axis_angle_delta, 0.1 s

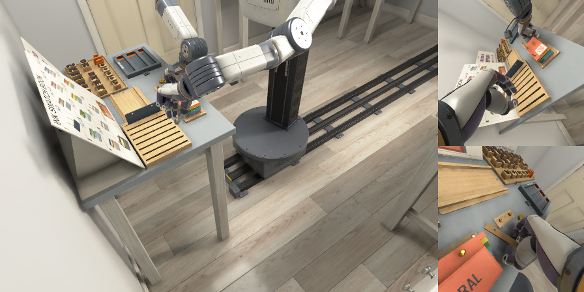R 530 -96 796, 0 0 -100, 15 -99 0, 13, tips 17 27 106, 18 67 107, 6 43 75, -10 40 66, -21 39 60. L 731 168 938, 28 -17 -94, 23 97 -11, 13, tips 15 -33 124, 24 -61 125, 6 -61 126, -10 -40 66, -21 -39 60. Base. Camera 1072 717 1467, -46 -51 -72, -69 72 -6

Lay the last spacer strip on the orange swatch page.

right position: 0.0 0.0 -0.1; gripper: 0.9; thumb: 0.0 0.5 0.0; index: 0.0 -0.4 0.1; middle: 0.0 0.0 0.0; ring: 0.0 0.0 0.0; little: 0.1 0.0 -0.1
left position: 0.0 0.0 0.0; rotation: -0.80 -0.60 -0.03 0.1; gripper: 1.3; thumb: 0.0 0.1 0.0; index: 0.0 0.0 0.0; middle: 0.0 0.0 0.0; ring: 0.0 -0.1 0.0; little: 0.0 0.0 0.0
base: 0.0 0.0 0.0
